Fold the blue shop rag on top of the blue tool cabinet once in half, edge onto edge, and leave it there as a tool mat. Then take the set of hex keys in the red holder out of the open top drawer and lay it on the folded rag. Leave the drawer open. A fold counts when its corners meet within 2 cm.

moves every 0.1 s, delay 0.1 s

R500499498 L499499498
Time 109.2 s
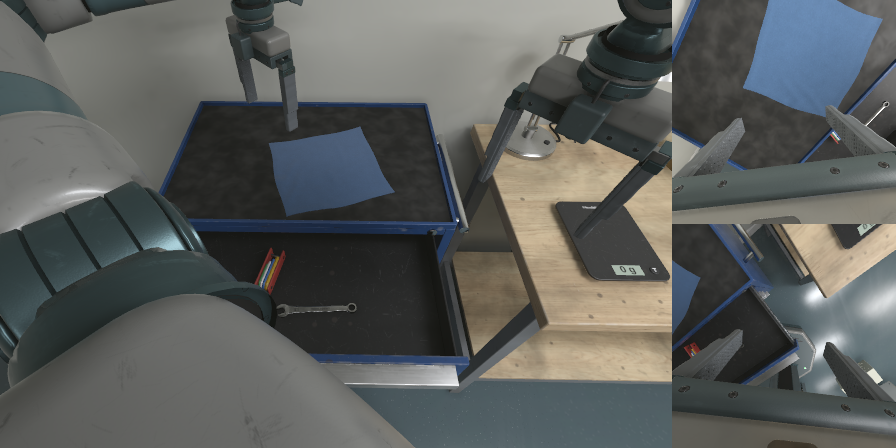C552 R568588328500600500570500428128e614503259 L466607408500600500570500428128e396539359

hold
L499500497500499500500
L498501497500498500500
L497503497500496499500
L497506496499494499500e498505499
L497509496499492499500e498505499
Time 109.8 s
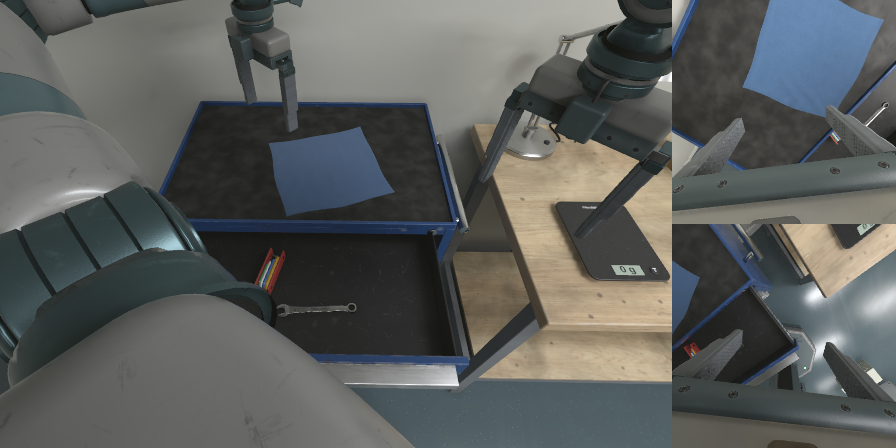C552 R568588328500600500570500428128e614503259 L466608408500600500571500430128e395540359

L497510495498490499500e498506499
L497513494498488499500e499511500
L498516493497487498500e499515500
Re499501502 L500518492497486498500e498518500
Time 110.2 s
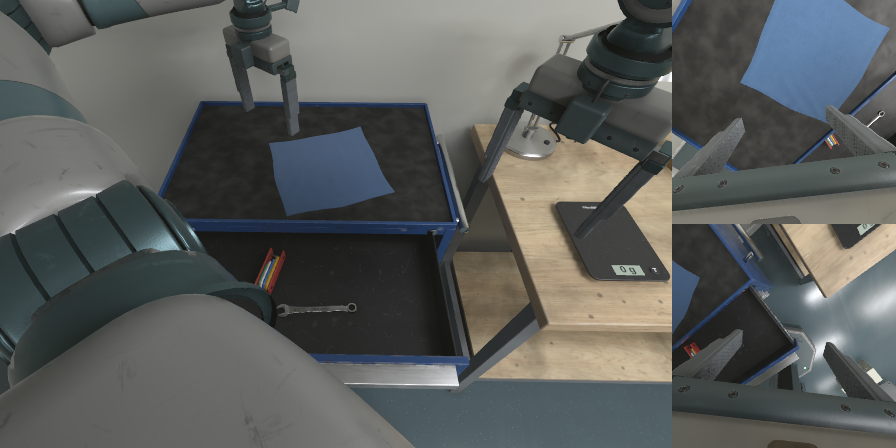C552 R568588328500600500570500428128e614503259 L465611407502600498578497438128e394544359

L502520492497485498500e501521501
L505522490497484499500e501526502
L508523489496484499500e504529503
L513524488496484499500e505532503
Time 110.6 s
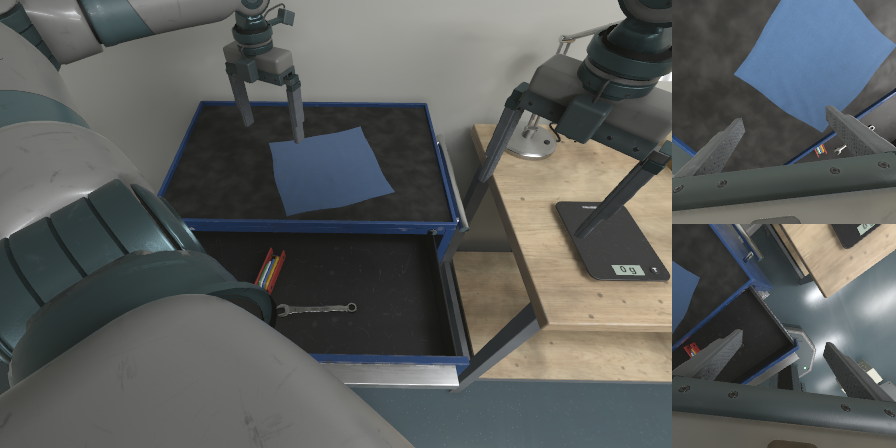C552 R568588328500600500570500428128e614502259 L466618405504600494587494452128e394550359

L518525488495483499500e509536505
L523525488495483499500e513537507
L528523488495484499500e519536510
L533522487496484500500e520534510
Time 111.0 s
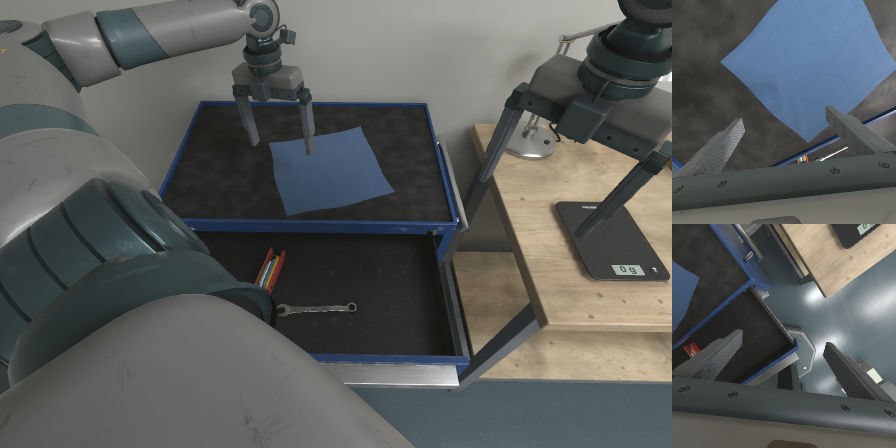C552 R568588328500600500570500428128e614502259 L471627402507599490595491470128e396559360

L537521487496485500500e525533512
L540519487497485501500e527528513
L542516487497486501500e532526515
L544513487498487502500e533522515
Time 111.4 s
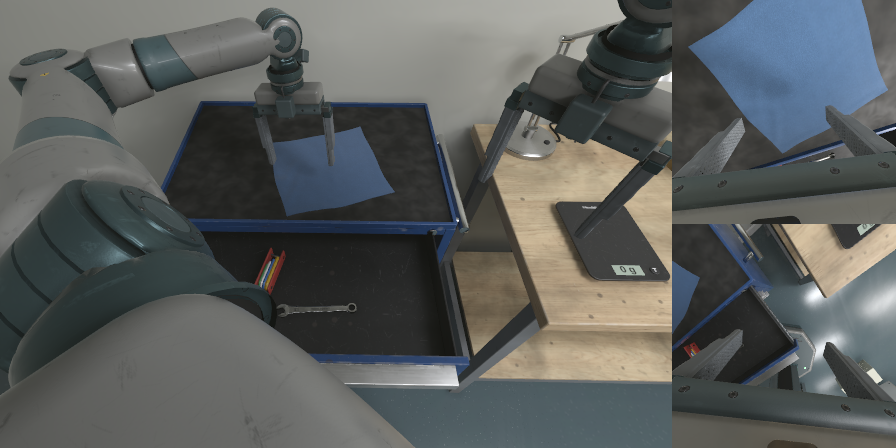C552 R568588328500600500570500428128e614502259 L483634398509599487599490487128e403569364

L545509487498488502500e536519516
L546506488499489502500e538513517
L546503488500489502500e539509517
L545501489501490503500e539507516
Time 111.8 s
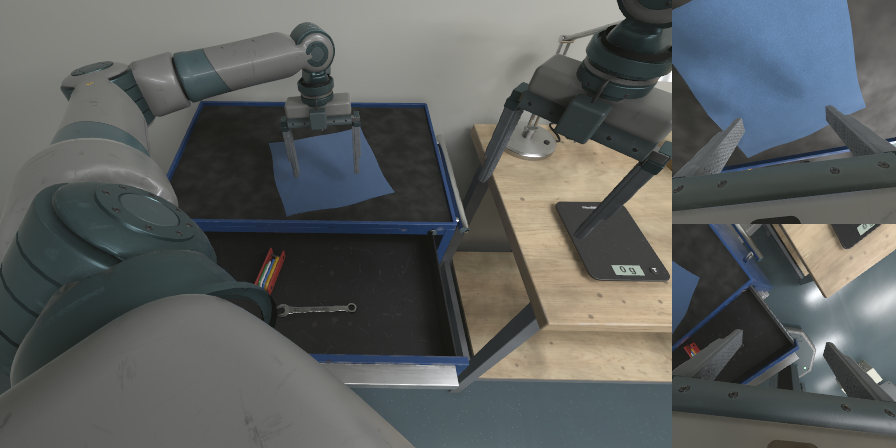C552 R568588328500600500570500428128e614502259 L497638395508599485600492502128e414575369

L544498490502490503500e541504516
L541496491503491503500e539500515
L539494492503492503500e538497514
L536492493504493503500e536494513
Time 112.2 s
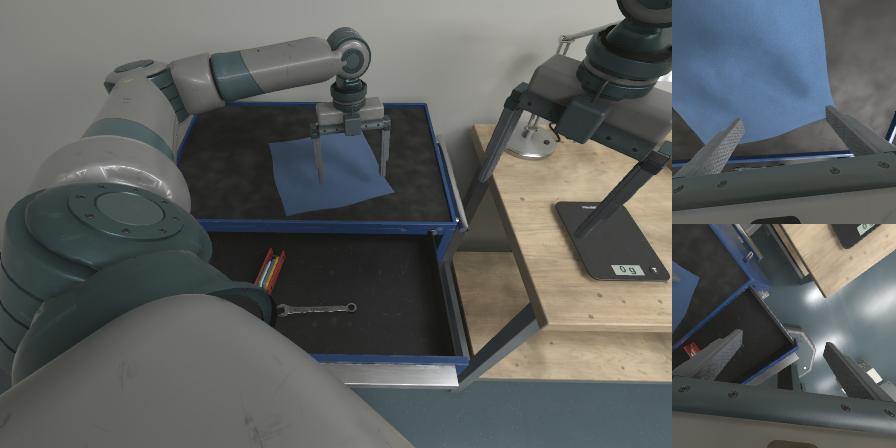C552 R567588328500600500570500428128e614502259 L511639392506599488599496513128e426576374

L533491493504493503500e535492512
L529490494505493503500e532492510
L526490495505494502500e529490509
L523490497505495502500e525492507
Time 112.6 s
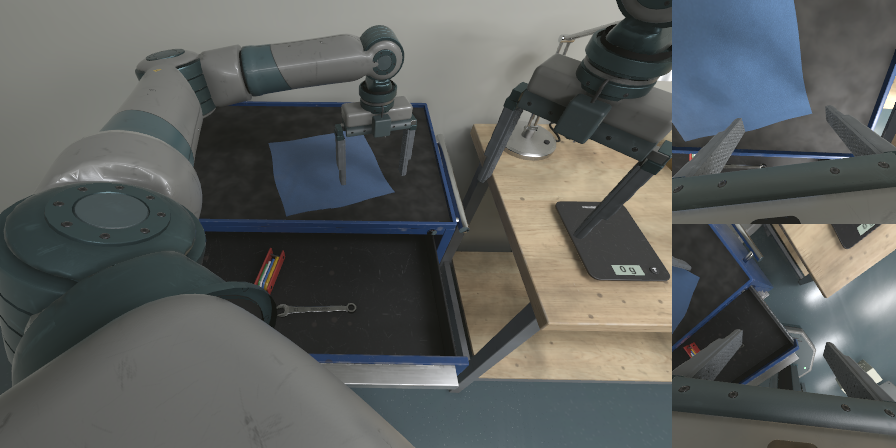C552 R567588328500600500570500428128e614502259 L522636390503600492598499521128e437574378

L519491497504496502500e522492506
L516492497504496501500e520492505
L513493498503497501500e516493504
L510494498503498501500e512495503
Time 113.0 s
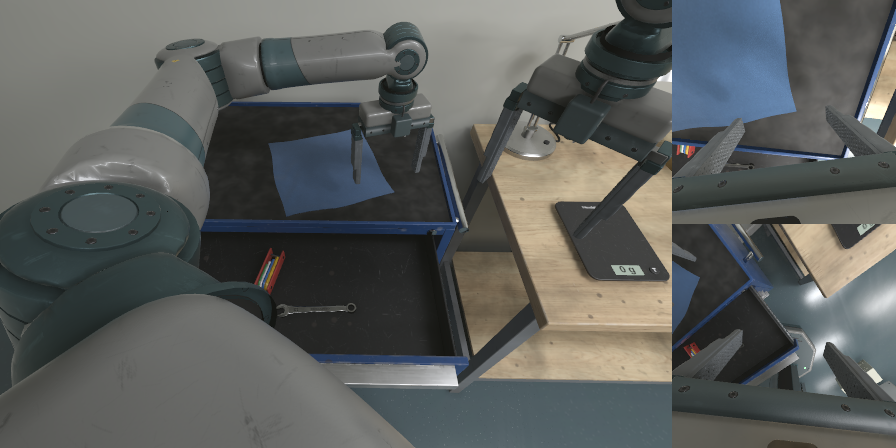C552 R567588328500600500570500428128e614502259 L529634390501600497596500527128e444571380

Le510497502
L503497498501499500500
hold
L500498499
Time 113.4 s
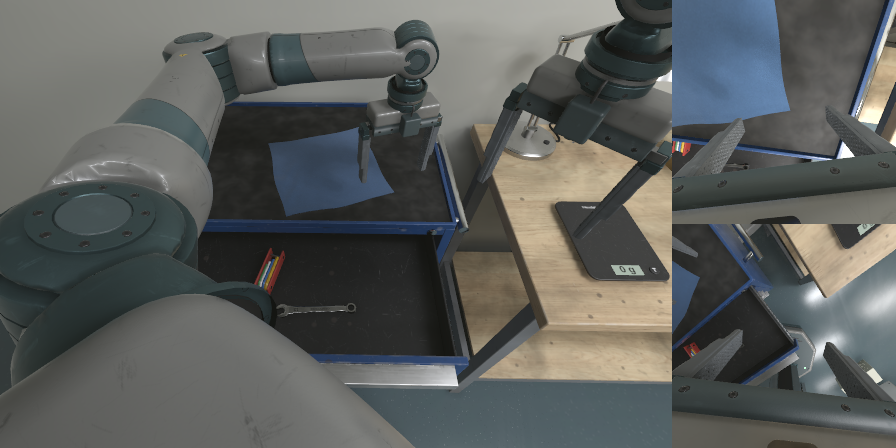C552 R567588328500600500570500428128e614502259 L532633390500600500596500528128e447569381

hold
hold
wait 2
L500498497
L500497497
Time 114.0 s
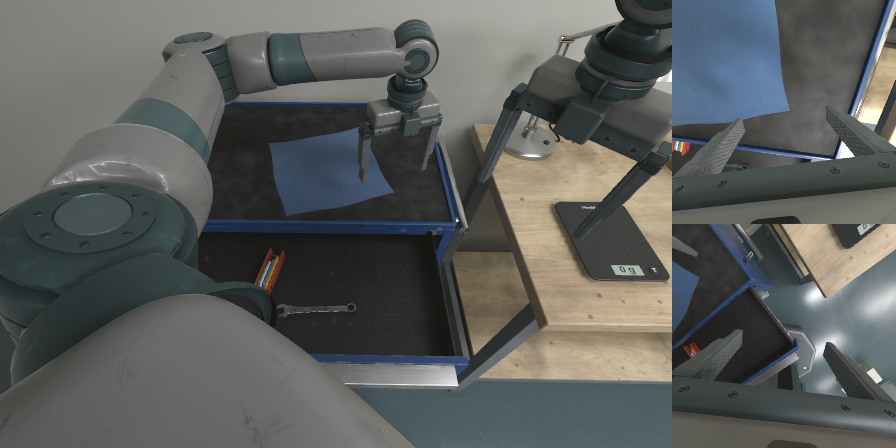C552 R567588328500600500570500428128e614502259 L532633390500600500596500529128e447569381

hold
hold
hold
L500500498500500500460
L498508498500498500460
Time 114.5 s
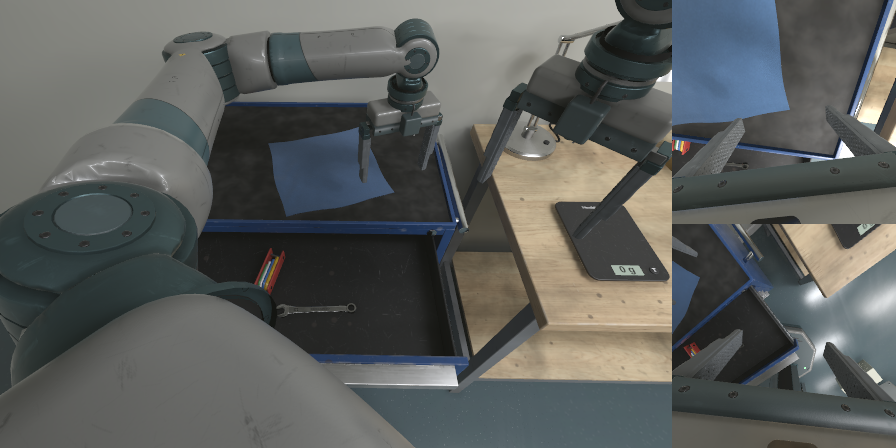C552 R567588328500600500570500428128e614502259 L532632389500600500596500529128e447569381

L496517498500497501460
L494528499501495501460
L494535499501494500460
L495533498501495500470
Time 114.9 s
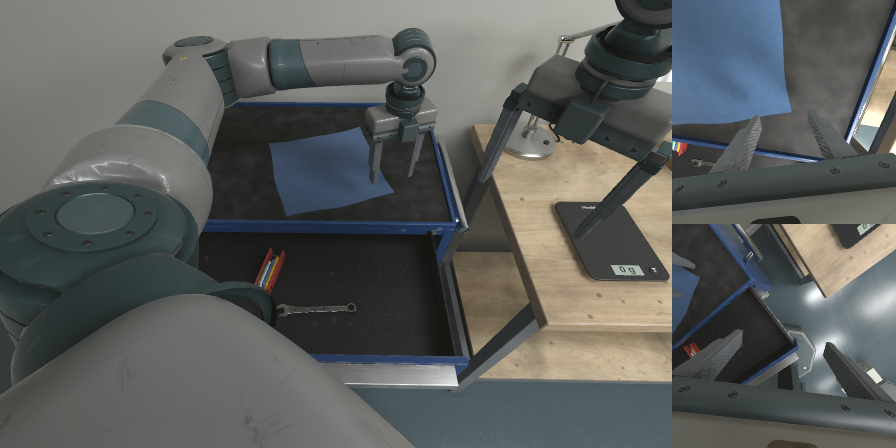C552 R567588328500600500570500428128e614502259 L531637389500600500595500532058e446571381

L496525498
L498515498
L500508499
hold
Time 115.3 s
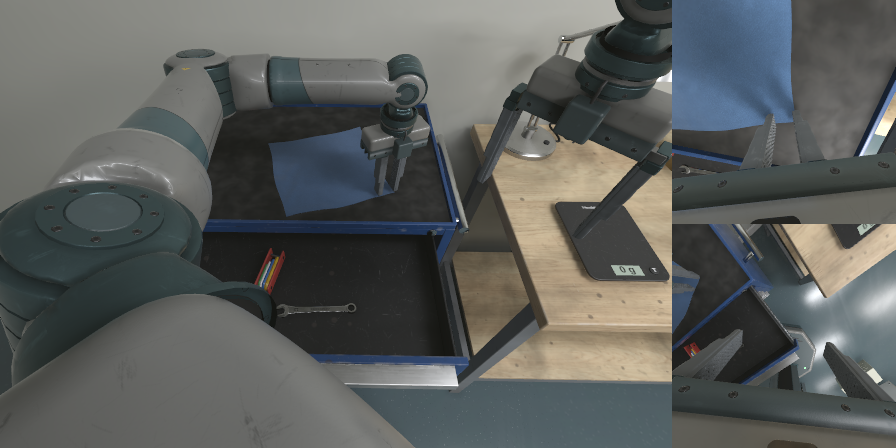C552 R567588328500600500570500428128e614502259 L530646389500600500593500536028e445575380

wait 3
L500500498
L500501498
hold
hold
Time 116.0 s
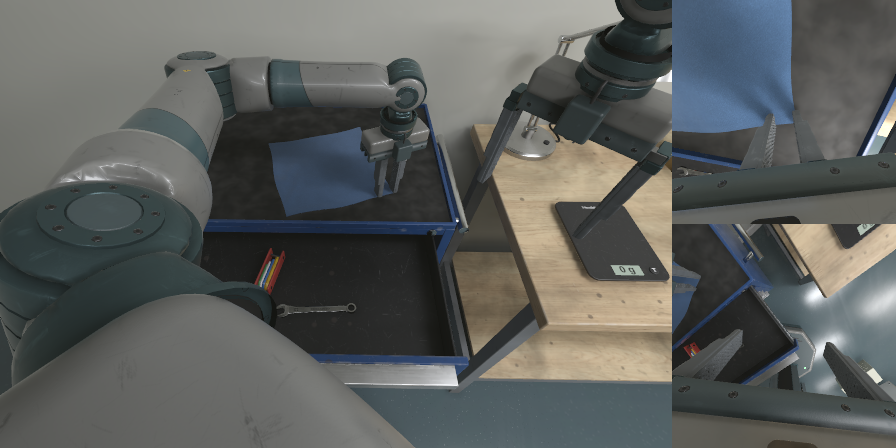C552 R567588328500600500570500428128e614502259 L530647389500600501593500536028e445576380

hold
L499501498500500500490
L498501498500500500490
L498501498500500500490
L498501498500500500491
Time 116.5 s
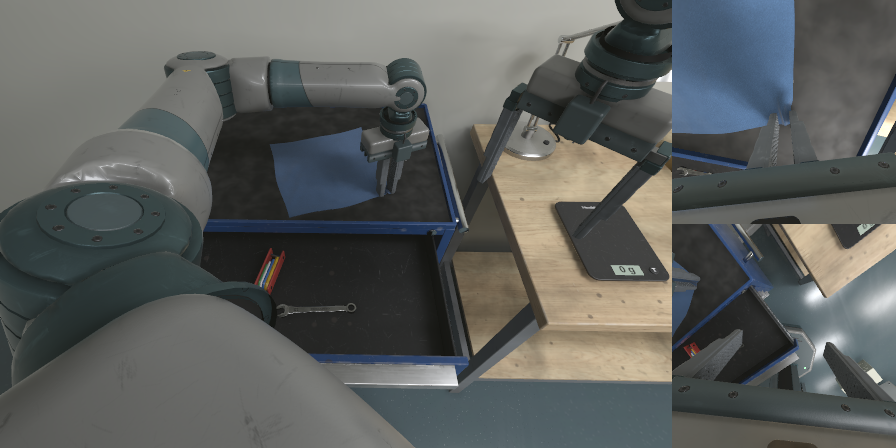C552 R567588328500600500570500428128e614502259 L530647389500600501593500536010e445576380

L498501498500500500495
L498501498
L498501498
hold
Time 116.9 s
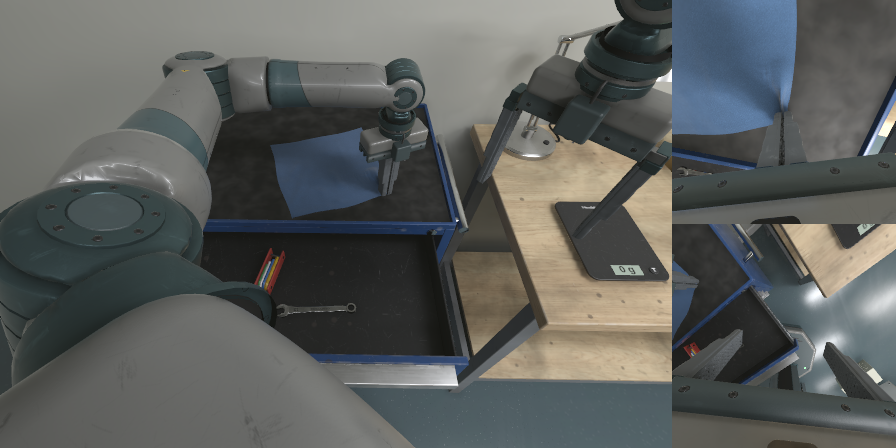C552 R567588328500600500570500428128e614502259 L529647389500600501593500536003e445576380

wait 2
L494492497
L489483495
L482470493500501500500
L477462490
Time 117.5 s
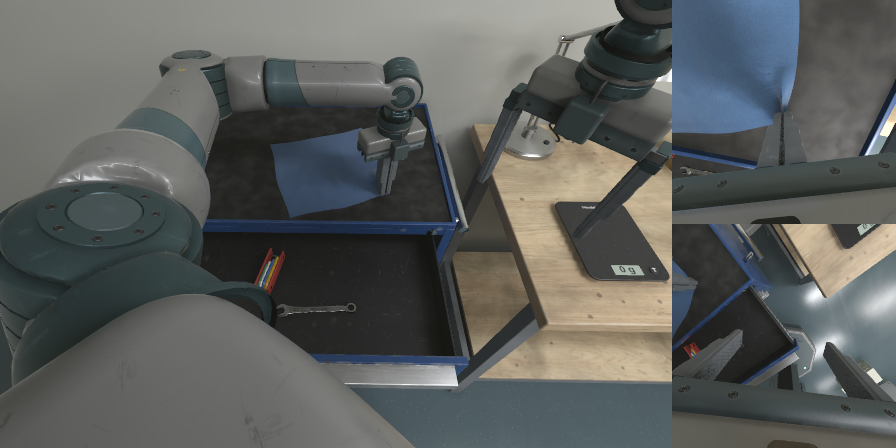C552 R567588328500600500570500428128e614502259 L528646389500600501593500536003e443575379

L473458488
L470458487500501500500
L469458487
L468460487499502501500
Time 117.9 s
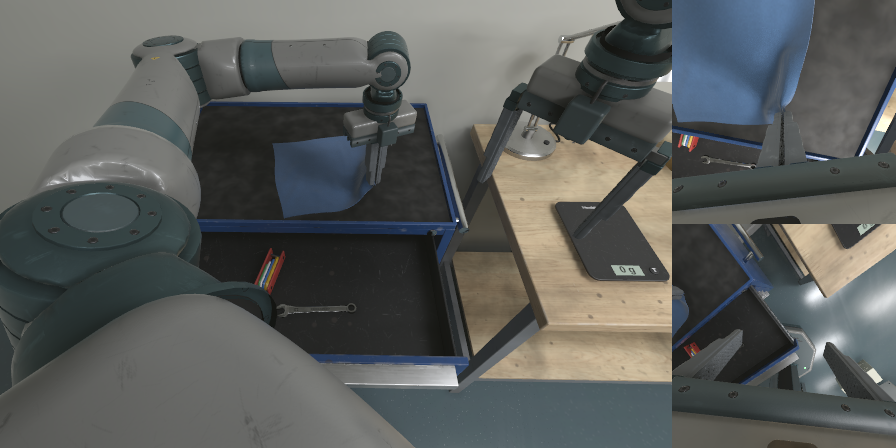C552 R567588328500600500570500428128e614502259 L520633386500600501594499535003e435569379

L465464486
L462470485
L458483483500501500500
L456497482500502500500
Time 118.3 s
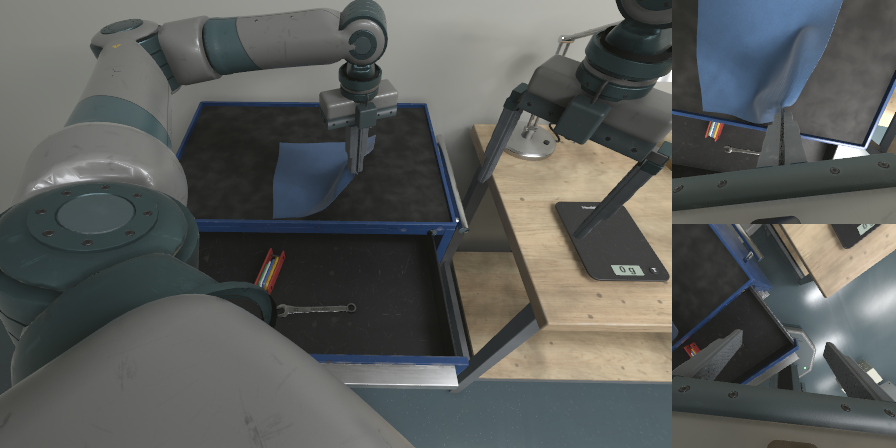C552 R567588328500600500570500428128e614502259 L509622382500600501594500533003e424563376

L456512482
L459523482
L464531484499501501500
L469535485
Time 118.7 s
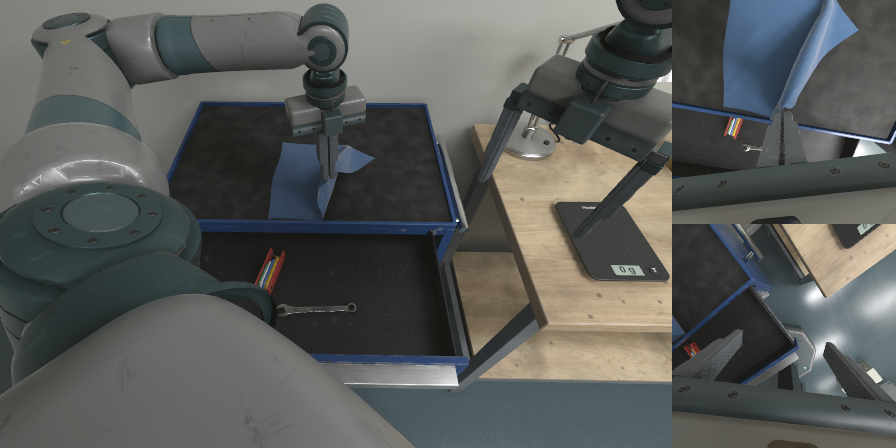C552 R567588328500600500570500428128e614502259 L495624377500600501595500532003e410559370

L475534487
L480529489500501500500
L487519493
hold
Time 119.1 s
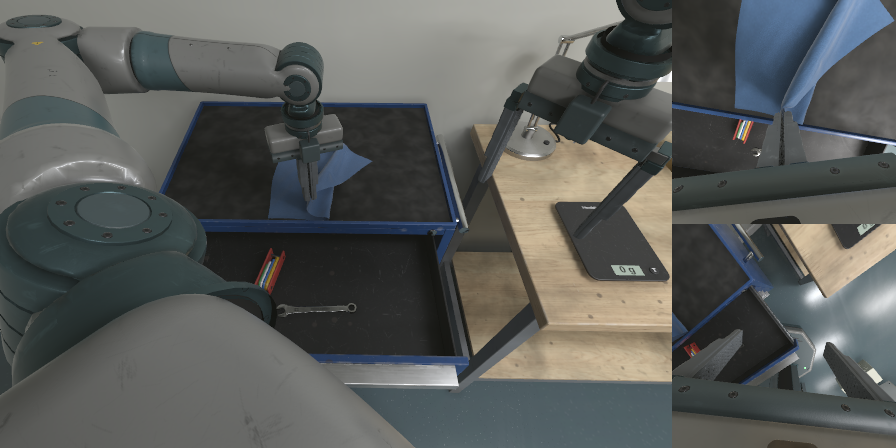C552 R568588328500600500570500428128e614503259 L486635373500600500595500531003e402558365

hold
L500500498
hold
hold
L496494497500504500500
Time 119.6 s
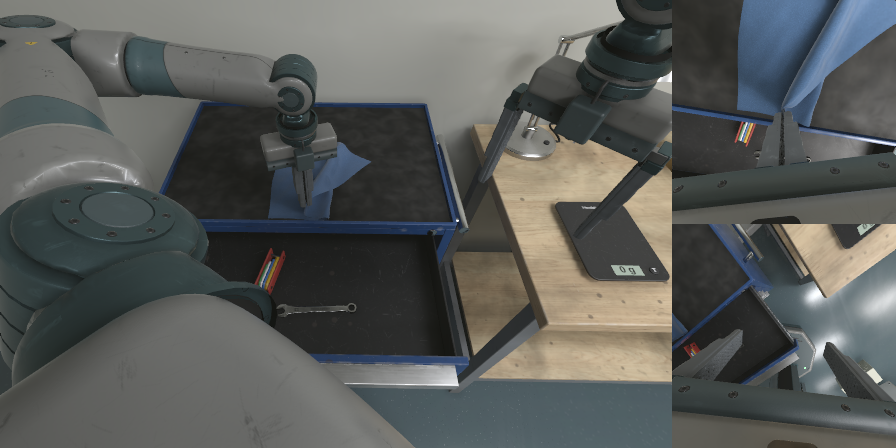C552 R568588328500600500570500428128e614503259 L484638372500600500595500530003e401557364

L492488496500508500500
L485484495500512500500
L480485494500515500500
L475494494500517500500
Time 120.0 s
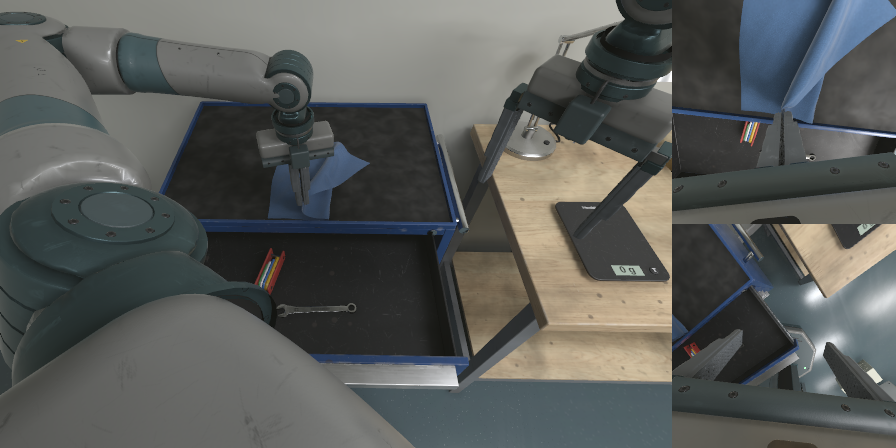C552 R567588328500600500570500428128e614502259 L482635371500600500597500524003e398555362

L473505494500518500500
L476512495500516500500
L482514496500513500500
L489510497500508500500
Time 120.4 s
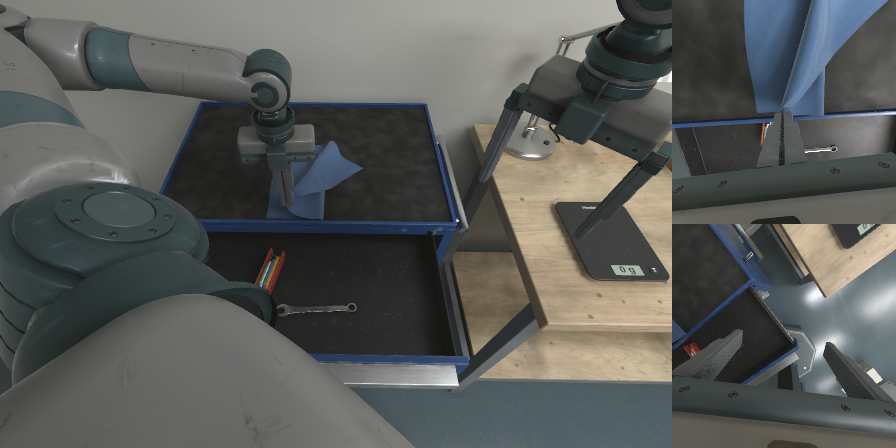C552 R568588328500600500570500428128e614503259 L474635370500600500600500505003e392550357

hold
hold
hold
hold
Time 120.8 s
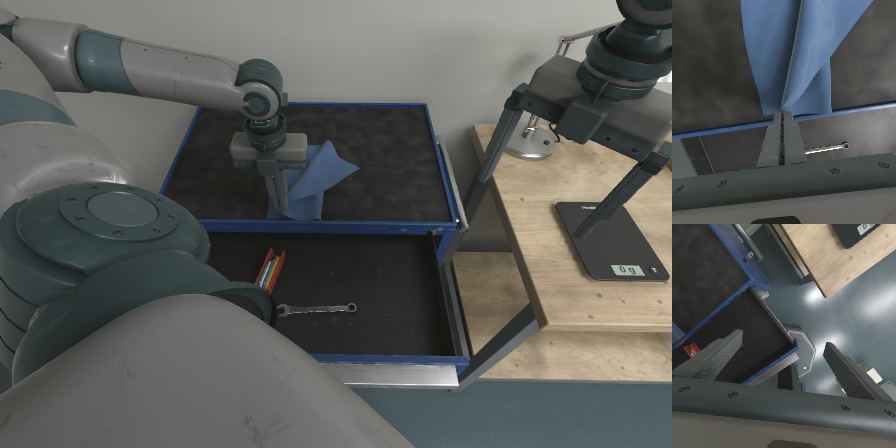C552 R568588328500600500570500428128e614503259 L471638369500600500600500497003e390549356

L497506498
L494513498
L492518497
L492517497
L495511497
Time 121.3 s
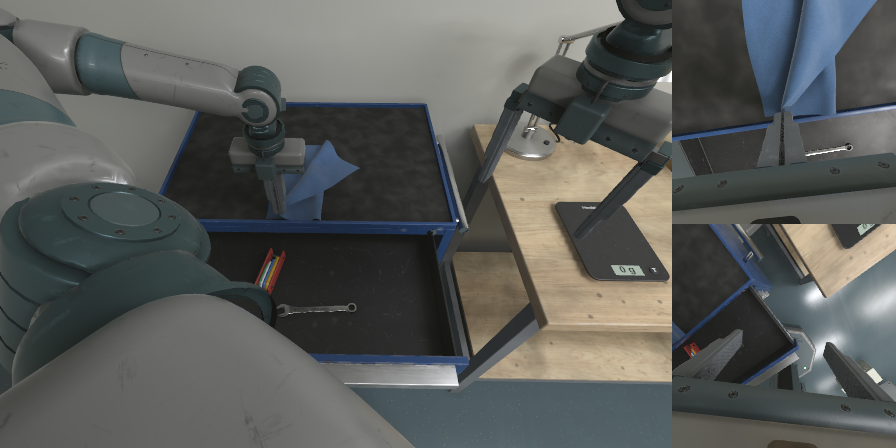C552 R568588328500600500570500428128e614503259 L470642369500600500600500498003e390549355

hold
hold
hold
hold
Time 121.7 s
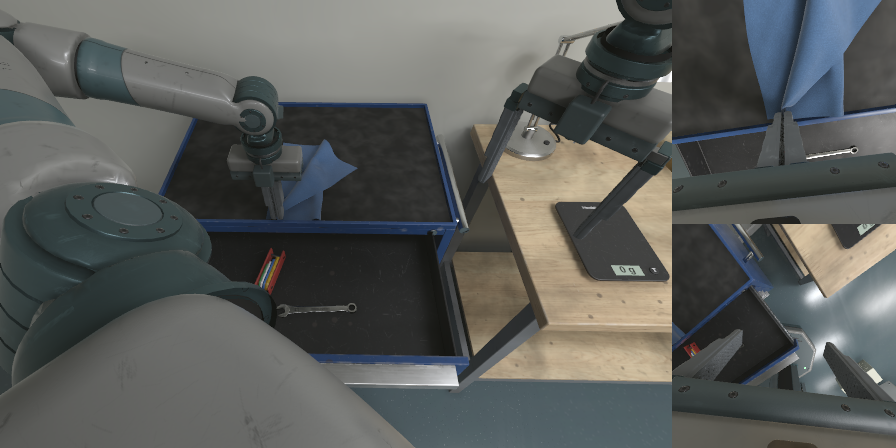C552 R568588328500600500570500428128e614503259 L469645369500600500600500498003e389549355

L500498499500501500525
hold
L500497499
L500495499
L500488498
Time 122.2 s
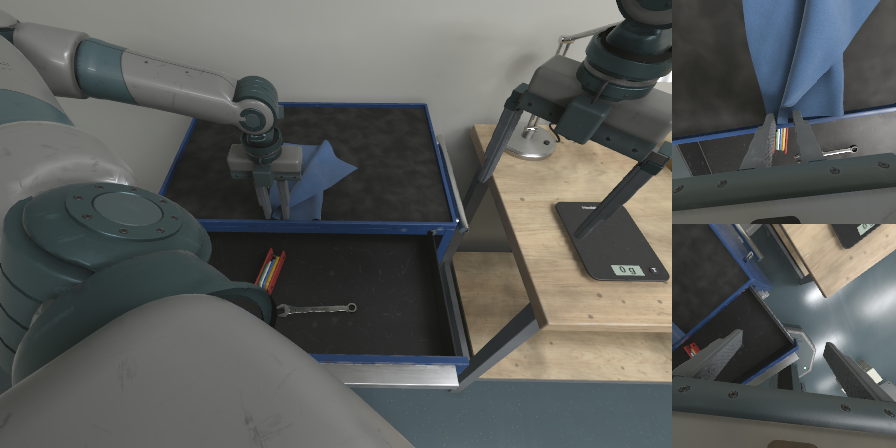C552 R568588328500600500570500428128e614503259 L469644369500600500600500497028e389549355

L501480499
L506469503
L510463507
L510470506
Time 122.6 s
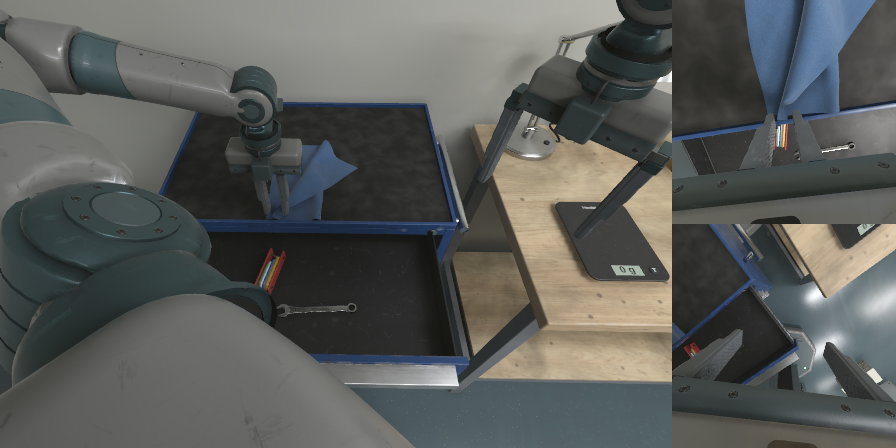C552 R568588328500600500570500428128e614503259 L469639369500600500600500497028e389548354

L506483503
hold
hold
hold
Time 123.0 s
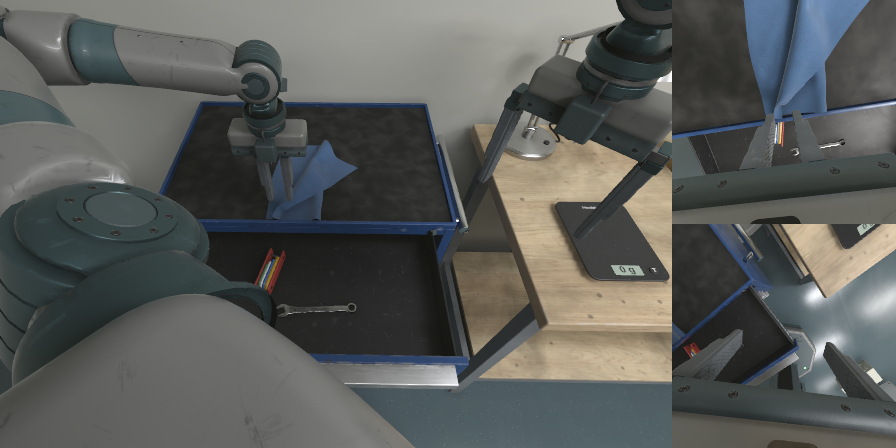C552 R568588328500600500570500428128e614503259 L472632371500600500600500497028e390548355

L507499506
L515499514
L526499524
L533499531
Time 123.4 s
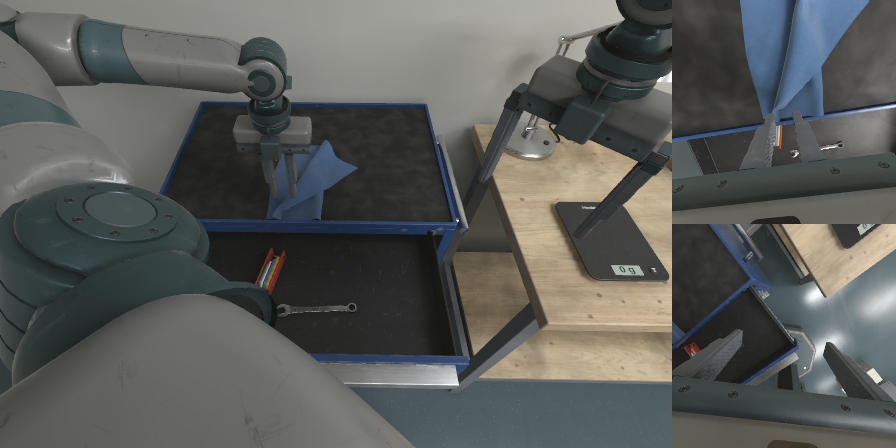C552 R568588329500600500570500428128e615503260 L474632374500600500600500497028e391550357

L538500536
L542499540501501500500e543523529
L544499542e548520529
L545499542
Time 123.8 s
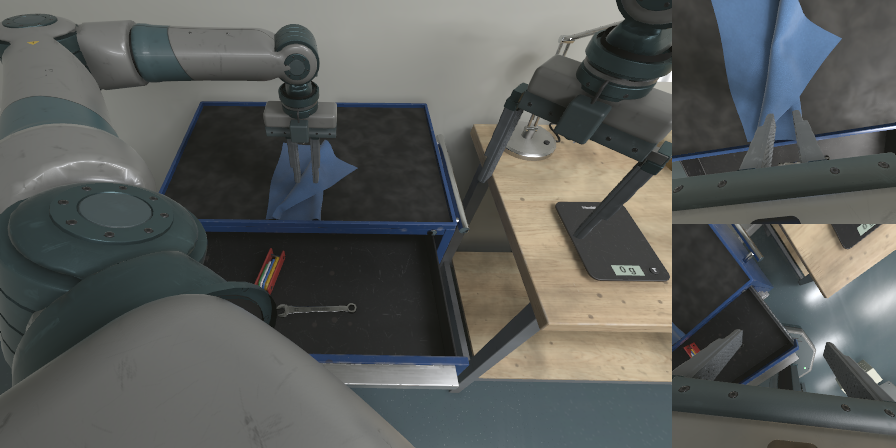C552 R568588328500600500570500428128e614502259 L486632386500600499600500496028e402557365

L545499542501501500500
L545499542
L545500543501501500500
L543503541
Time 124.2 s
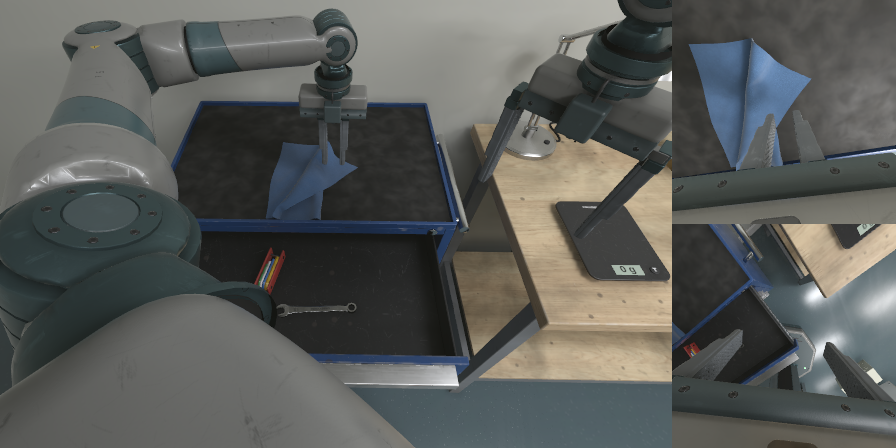C552 R567588328500600500570500428128e614502259 L501632400500600499600500495028e418563373

L535511533501501500500
L524517523
L513515512
hold
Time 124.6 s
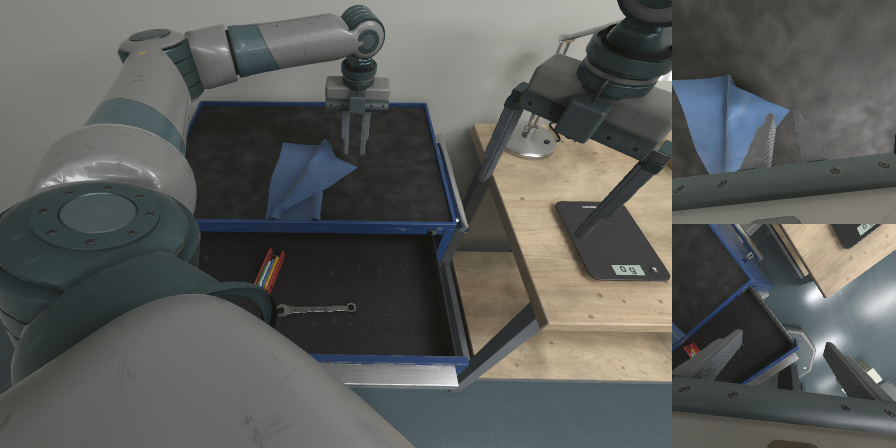C552 R567588328500600500570500428128e614502259 L512636411499600499600501494028e432567378

hold
L500500499
hold
hold
hold
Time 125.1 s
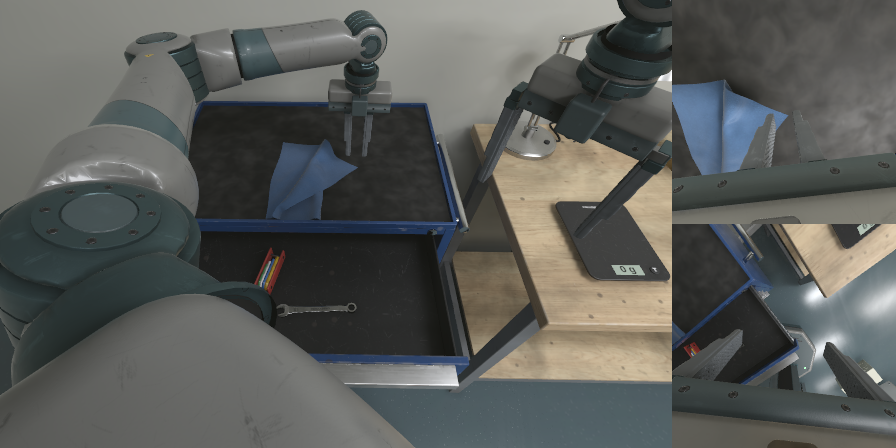C552 R567588328500600500570500428128e614502259 L513638412500600500600500494028e435569379

L495509497
L490518496
L488524496
L491522497
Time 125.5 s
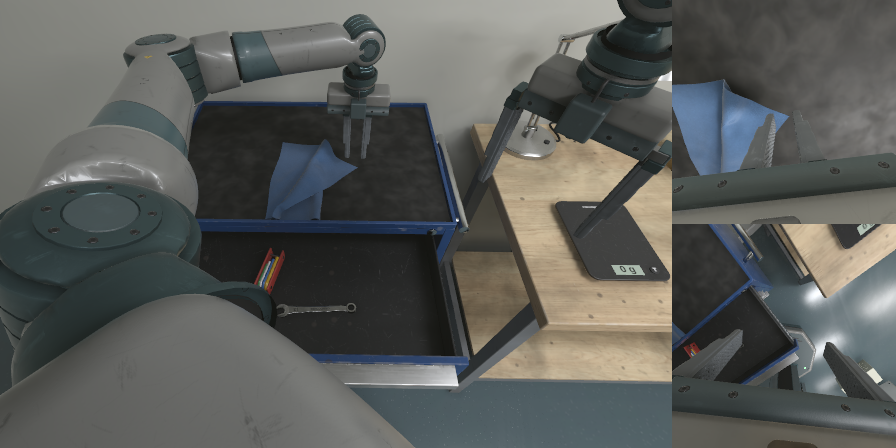C552 R567588328500600500570500428128e614502259 L512640412499600500600501494028e433569378

L496516498
L499510498
hold
hold
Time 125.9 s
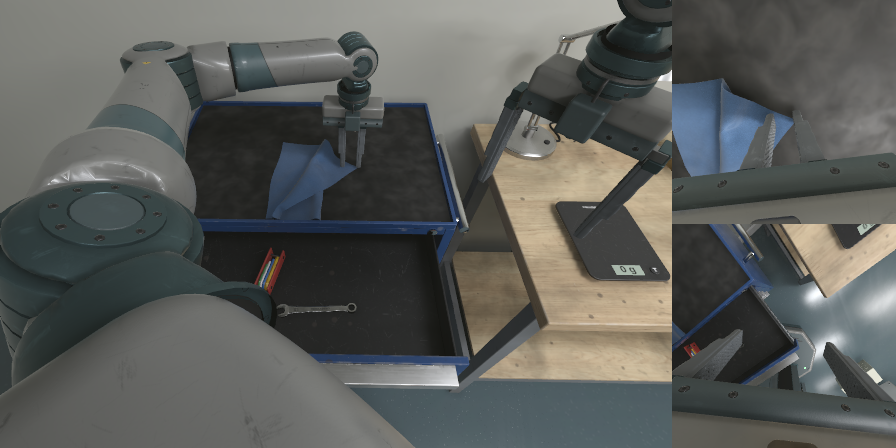C552 R567588328500600500570500428128e614502259 L510647412500600500600500494028e432571377

hold
hold
L499500499
L500501499
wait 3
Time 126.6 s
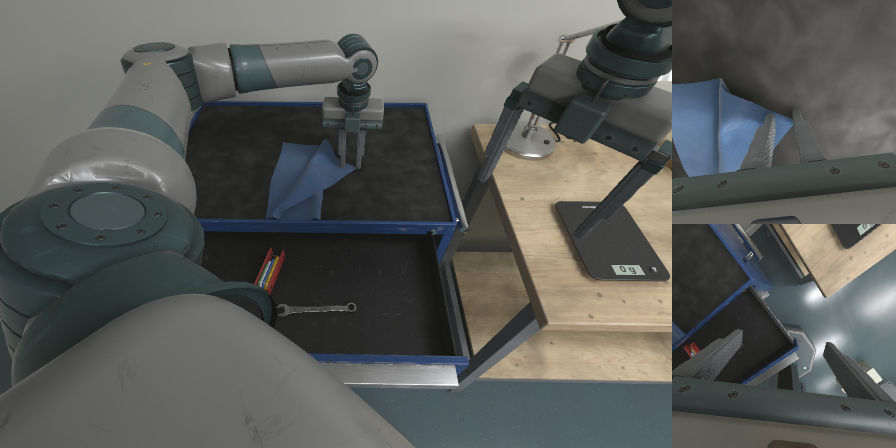C552 R567588328500600500570500428128e614502259 L510647412500600500600500494028e432571377

L499501499500500500490
L498501499500500500490
L498501499500500500490
L497501498500500500491
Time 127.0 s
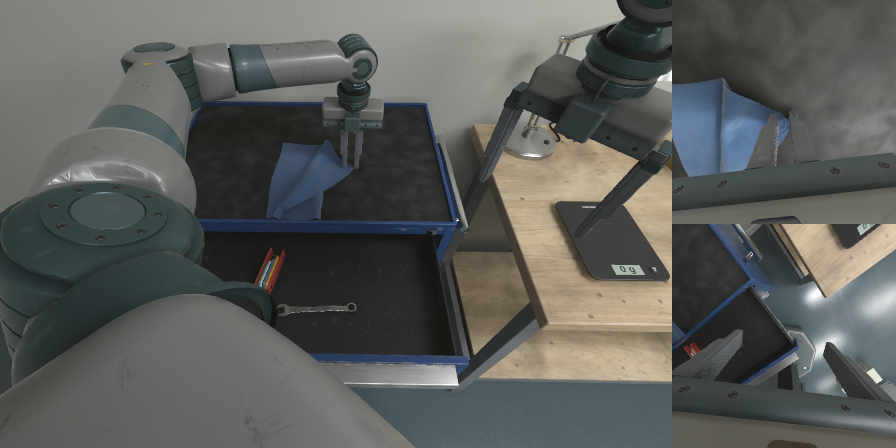C552 R567588328500600500570500428128e614502259 L509647412500600500600500494011e432571377

L498501498500500500495
L498501498
hold
hold
L494492501500502500500
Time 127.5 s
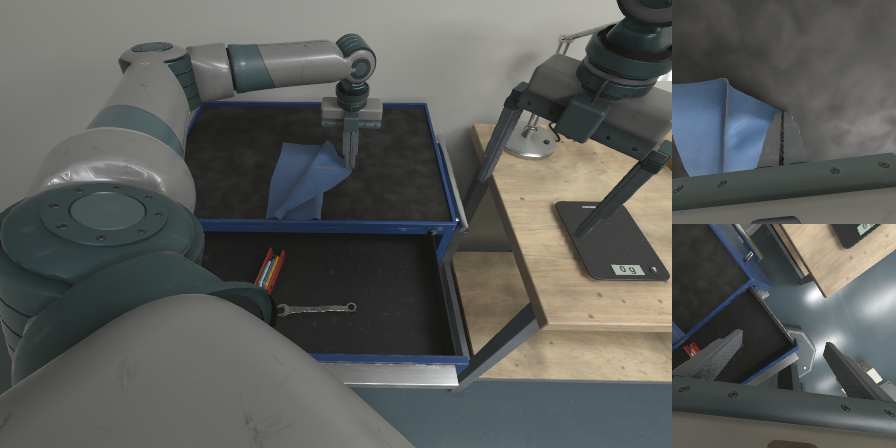C552 R567588328500600500570500428128e614502259 L509647412500600500600500494002e431571377

L490482503500505500500
L485467507501508500500
L482457508501510500500
L477453508500512500500
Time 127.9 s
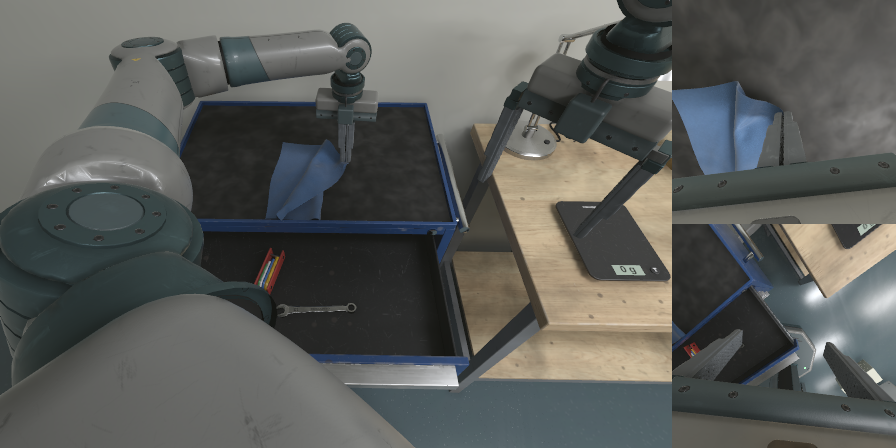C552 R567588328500600500570500428128e614502259 L506641413500600500599500489002e429569376

L472454508500512500500
L468457509500513500500
L464461510500513501500
L460471513500513501500
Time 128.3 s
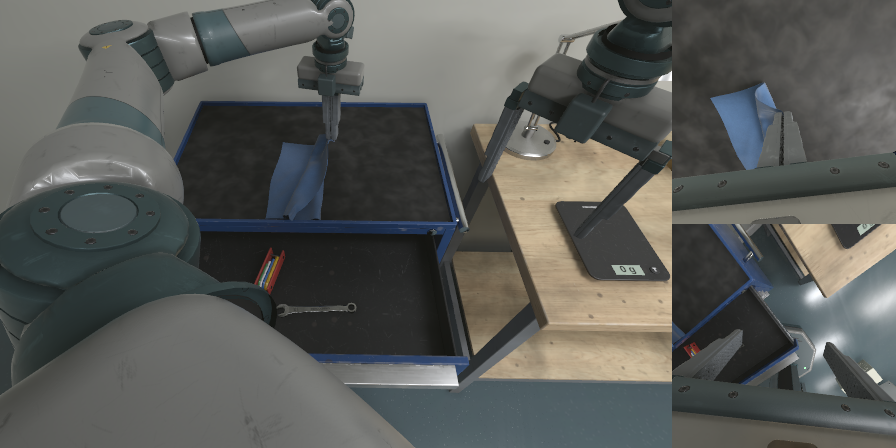C552 R567588328500600500570500428128e614502259 L497627417500600501597500475002e422563375

L456482517500512501500
L455498521500512500500
L457512522500512500495
L461524522500513500500
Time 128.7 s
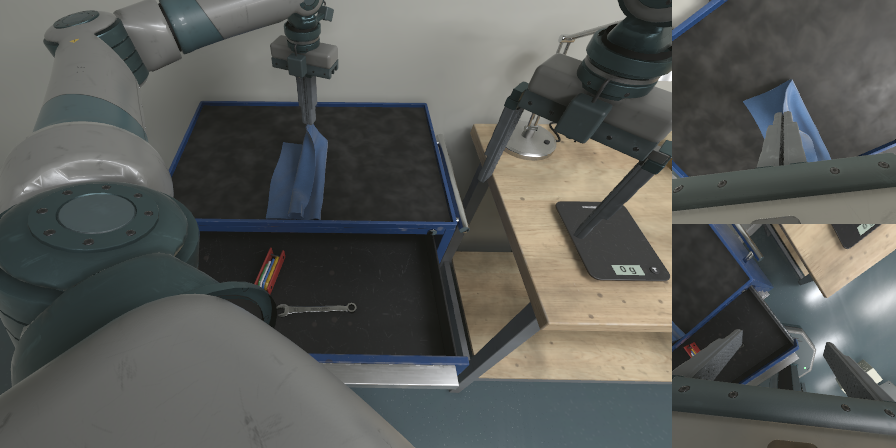C552 R567588328500600500570500428128e614502259 L483622423500600500592500461002e415559372

L466531520500512501500
L472532516500511501500
L478528512501509500500
L486518506501506500500
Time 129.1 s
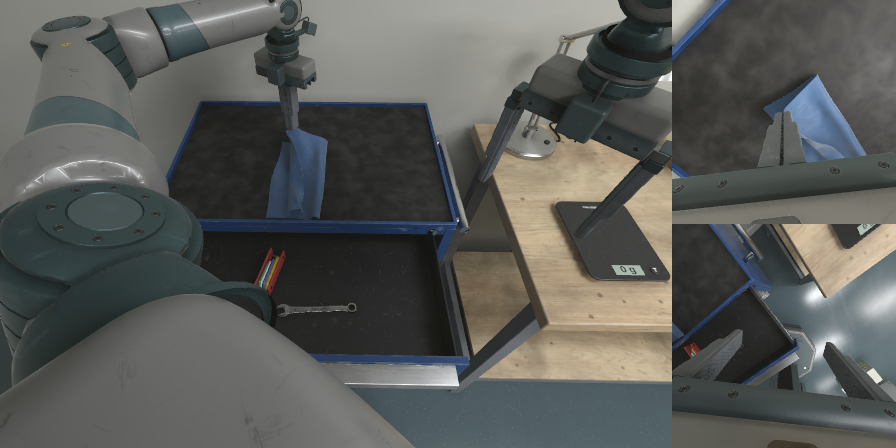C552 R568588328500600500570500428128e614502259 L472632429500600499586500449001e411560370

hold
hold
L499499499
hold
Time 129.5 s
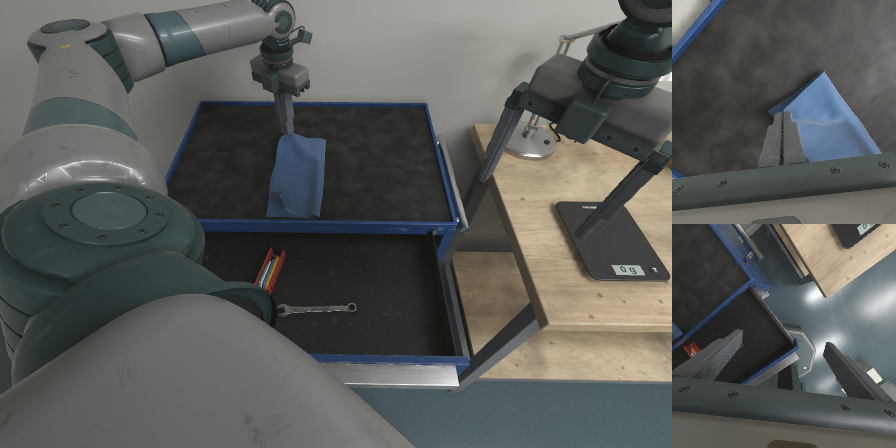C552 R568588328500600500570500428128e614502259 L470636431500600500584500446001e410561369

hold
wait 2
L499505500
L497511501e504501502
L496517502
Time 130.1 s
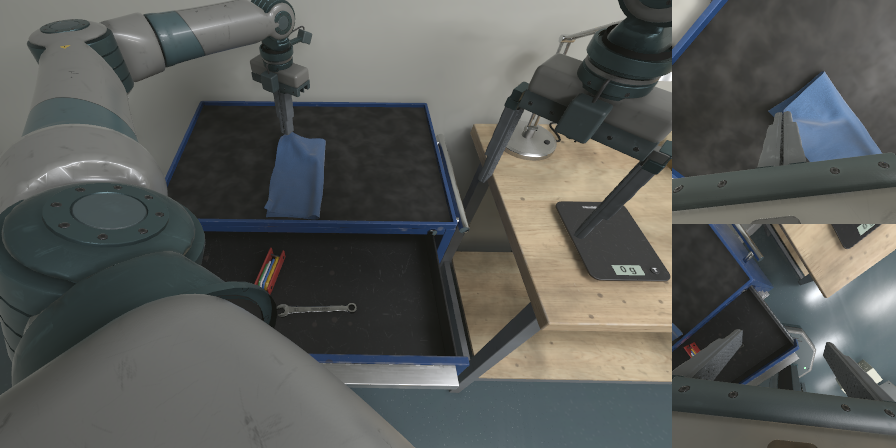C552 R568588328500600500570500428128e614502259 L469636431500600500584500446001e410561369

L496518503
L496517502
L497514502
L498509500
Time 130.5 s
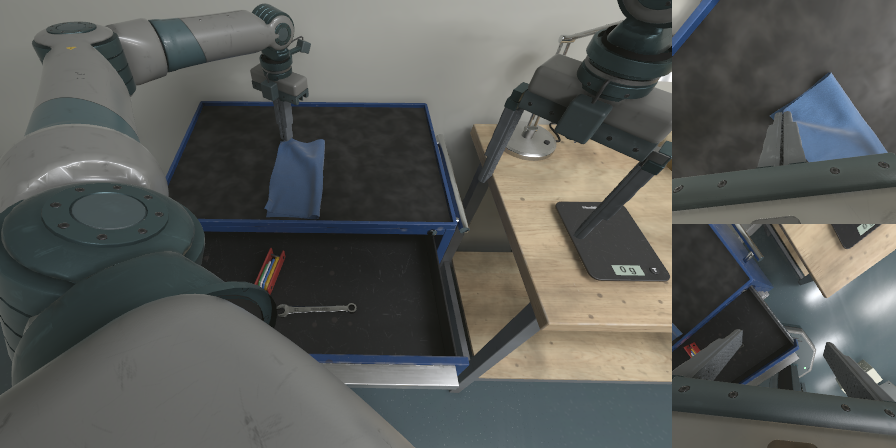C552 R568588328500600500570500428128e614502259 L468642432500600500584500446001e411562370

hold
hold
hold
hold
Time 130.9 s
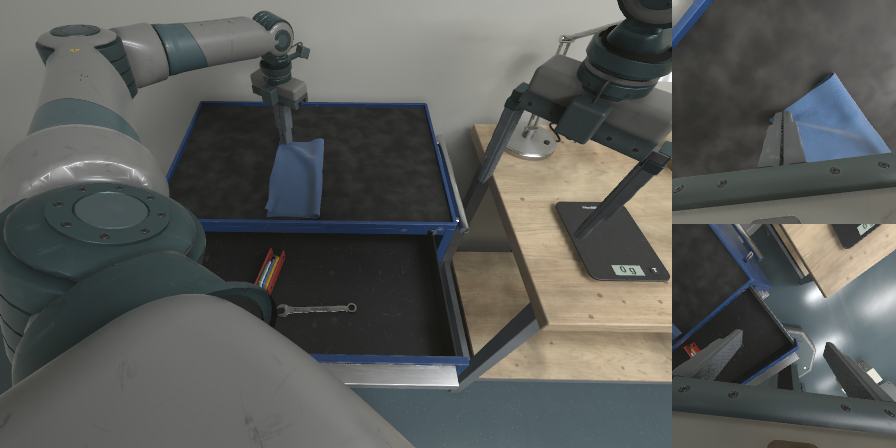C552 R568588328500600500570500428128e614502259 L468645433500600500584500446001e411562370

L500498499500500500527
L500497499
L500496499
L500495499
L500488498
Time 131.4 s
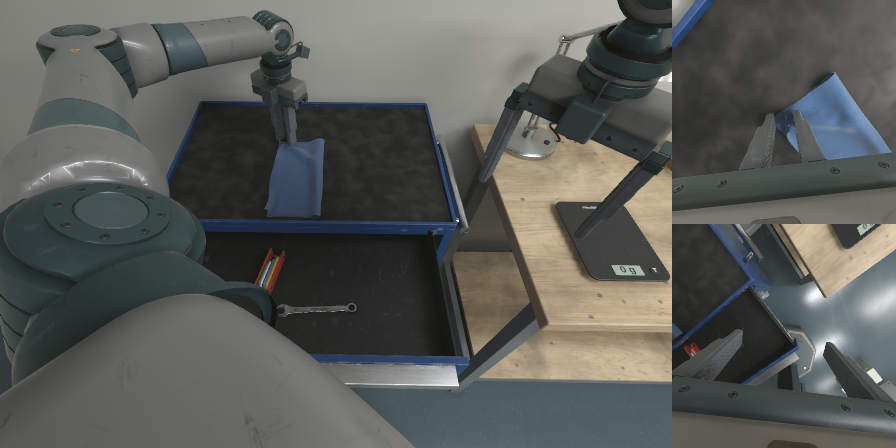C552 R568588328500600500570500428128e614502259 L468645433500600500584500446028e411562370

L500479497
L499467491
L499461485
L498468486
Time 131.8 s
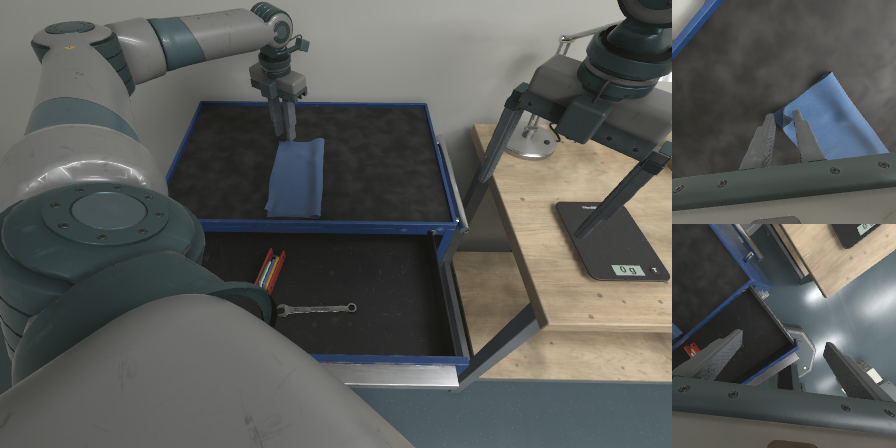C552 R568588328500600500570500428128e614502259 L468640432500600500584500446028e410561369

L499481490
hold
hold
hold
